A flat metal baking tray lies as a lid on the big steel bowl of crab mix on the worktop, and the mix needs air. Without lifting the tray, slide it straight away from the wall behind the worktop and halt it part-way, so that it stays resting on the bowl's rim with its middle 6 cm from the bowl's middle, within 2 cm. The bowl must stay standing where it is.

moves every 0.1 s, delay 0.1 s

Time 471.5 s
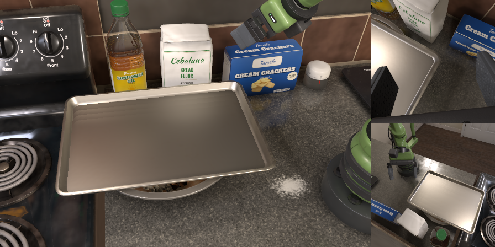C543 R530587411458572556570487570094

hold
R494504500499497499500
R485509499498492499500
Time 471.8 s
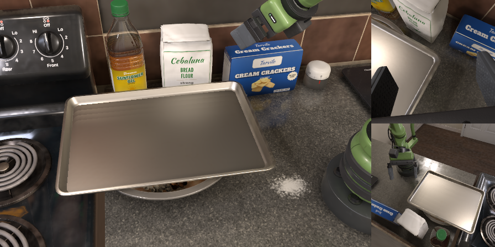C543 R530588411458572555570487571094

R474515498496487498500
R466519497495484498500
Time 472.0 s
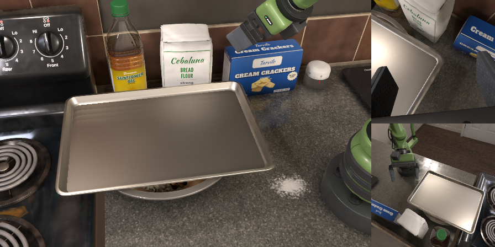C543 R526590411455573551564487576094

R462522496494481498500
R461523496493480499500
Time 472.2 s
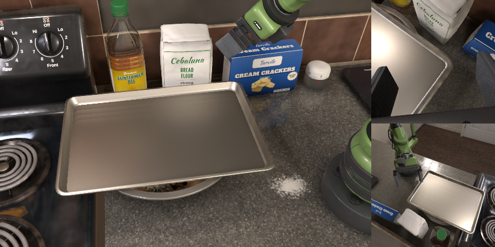C543 R519594410451576543555489583094

R460523496493480500500
R460522497494480500500
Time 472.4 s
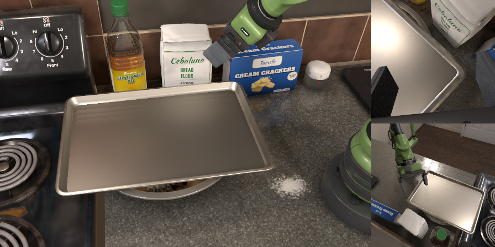C543 R512598410447578533545493589094

R460522497495480501500
R460522496495480501500
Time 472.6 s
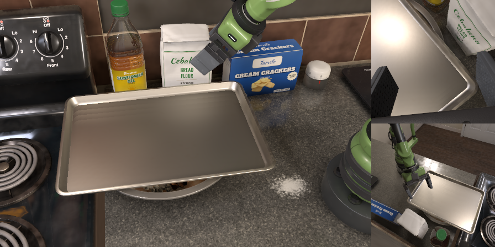C543 R505602409443579523533496594094

R460521496495480502500
R460521496495479502500
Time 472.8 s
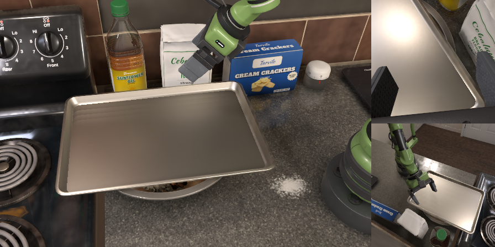C543 R498606409440579514522499598094

R461521497496479503500
R461521497497478504500
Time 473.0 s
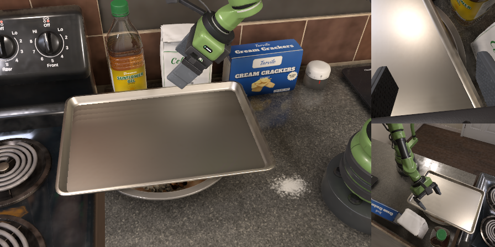C543 R491610408438578504509502600094

R464519497499480504500
R470516497500484504500
